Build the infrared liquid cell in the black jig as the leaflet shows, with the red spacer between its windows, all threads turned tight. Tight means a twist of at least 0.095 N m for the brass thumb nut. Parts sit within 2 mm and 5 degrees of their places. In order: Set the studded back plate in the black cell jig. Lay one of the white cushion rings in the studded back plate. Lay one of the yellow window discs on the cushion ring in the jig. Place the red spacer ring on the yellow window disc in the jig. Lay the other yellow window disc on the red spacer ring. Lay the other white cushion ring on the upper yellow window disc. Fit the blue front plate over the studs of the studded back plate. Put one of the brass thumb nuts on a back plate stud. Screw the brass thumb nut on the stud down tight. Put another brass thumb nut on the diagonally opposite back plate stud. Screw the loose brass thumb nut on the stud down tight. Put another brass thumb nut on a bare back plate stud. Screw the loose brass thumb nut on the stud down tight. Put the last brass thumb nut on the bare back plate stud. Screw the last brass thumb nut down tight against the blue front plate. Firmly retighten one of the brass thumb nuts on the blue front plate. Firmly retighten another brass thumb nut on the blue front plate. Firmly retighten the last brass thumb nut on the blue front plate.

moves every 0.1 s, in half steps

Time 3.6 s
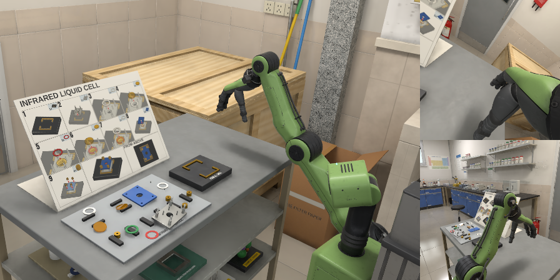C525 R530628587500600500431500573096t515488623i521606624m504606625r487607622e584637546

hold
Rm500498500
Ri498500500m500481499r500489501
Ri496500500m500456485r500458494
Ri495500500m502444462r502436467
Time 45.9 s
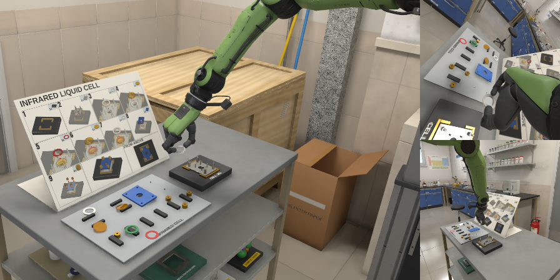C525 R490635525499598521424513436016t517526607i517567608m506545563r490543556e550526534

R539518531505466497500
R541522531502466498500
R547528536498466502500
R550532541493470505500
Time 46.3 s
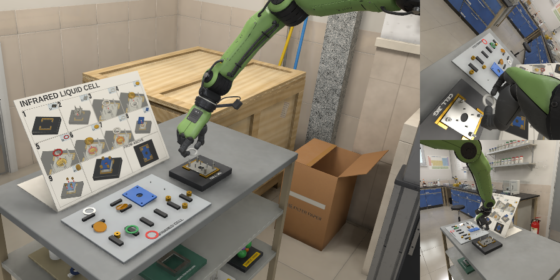C525 R499640532493598521442513420016t517526607i517567608m506545563r490543556e556531538

R544538538488486508500
R533544530488500510500
R522542516492506511500
R509534506498504510500
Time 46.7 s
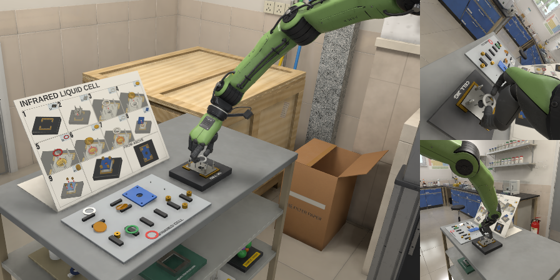C525 R505649537486598514443503418015t517526607i517567608m506545563r490543556e566543541

R500520498501502506500
hold
hold
R502500502500500500500
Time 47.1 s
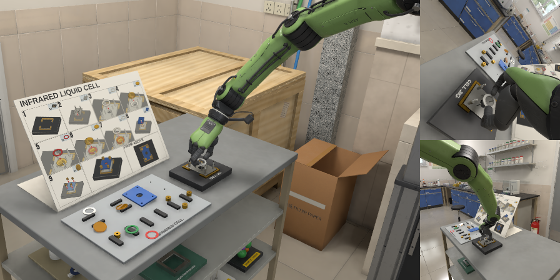C525 R505651537484598515442503418015t517526607i517567608m506545563r490543556e568546540

hold
R500500500
hold
hold
R502504500500498502500
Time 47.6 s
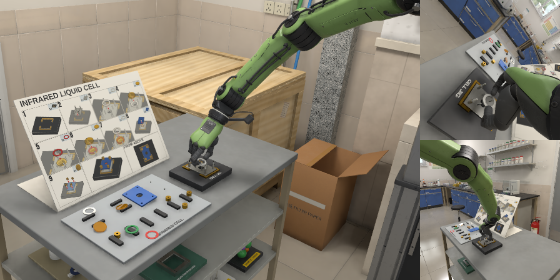C525 R505651537484598515442502418015t517526607i517567608m506545563r490543556e568547540

R502508500499498504500
R502514500501500506500
R500518498501502506500
R502518498501504504500
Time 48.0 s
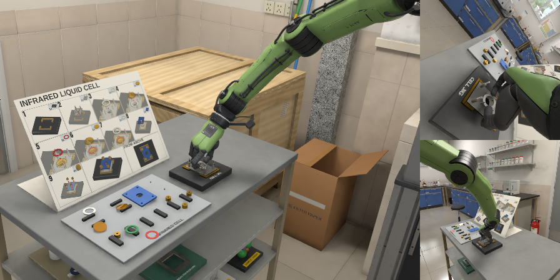C525 R505654537480597515442500419015t517526607i517567608m506545563r490543556e570550539

R502514500501504504500
R500508500
hold
hold
Rt500504498i501496498
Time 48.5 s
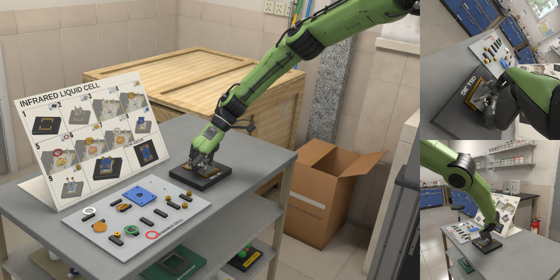C525 R505655537479596515441500419016t517526607i517567607m506545563r490543556e571552538

Rt500501500i500498500
Rt500499500i500501500
Rt500497500i500502500
Rt500496500i500504500
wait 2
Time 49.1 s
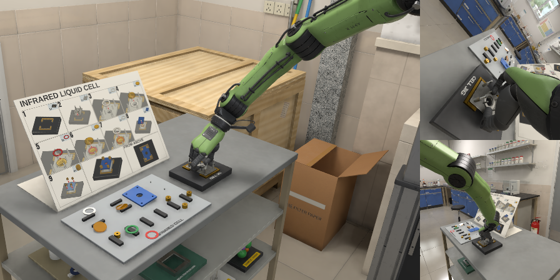C525 R505655537479596516441500419020t517522607i517569607m506545563r490543556e571552538

Ri499502501
hold
Rt499499500
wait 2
R498476502499498492500t500501500
R496452499498494486500
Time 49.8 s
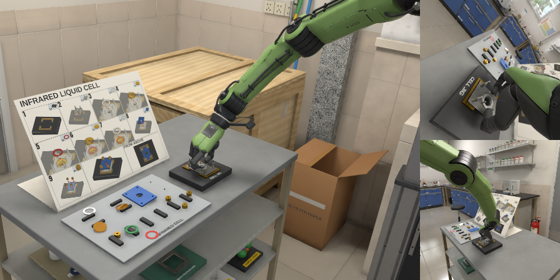C525 R505652538482597515442502419022t516522607i517571608m506545563r490543556e570550539

R491436490501486482500m500499504r500499503
R487436482503476484500m500499506r500498506
R479438470508470489500r500497507
R472444461512468492500m500500506r500498506
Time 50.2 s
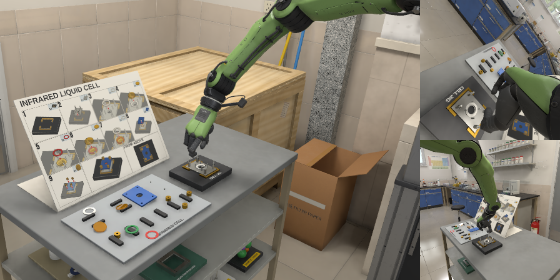C525 R501639533489598517458510410021t516522607i517571608m506544568r490541563e560535540

R462444449513470492500m500500505r500499504
R455442440514472490500m500499505
R450440435508480487500
R449440432504490489500r500500501
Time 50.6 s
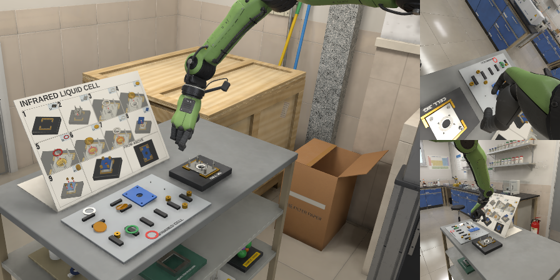C525 R492627521493597522475520405020t516522607i517571608m506543574r490540565e546521531

R446442434500496490500
R448442436495502491500
R448442436491508492500
R448440436487514496500
